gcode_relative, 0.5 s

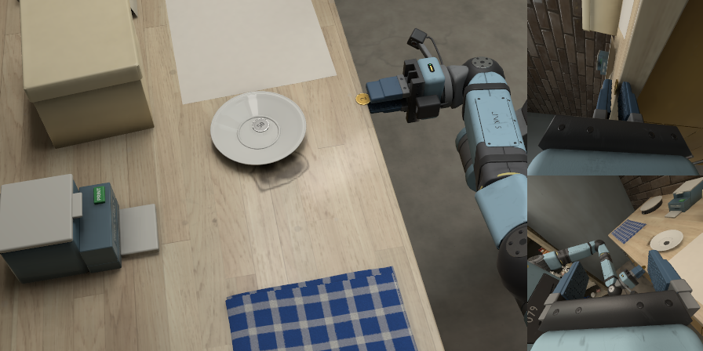R 458 -214 280, 35 94 -7, 85 -34 -40, 94. L 513 -3 2, 100 0 1, 1 0 -100, 14. Camera 750 793 915, -3 -60 -80, -99 15 -7

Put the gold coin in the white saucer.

T2 G91 G1 X0.6 Y0.0 Z0.0 A0.2 B0.3 C0.0 S0.0
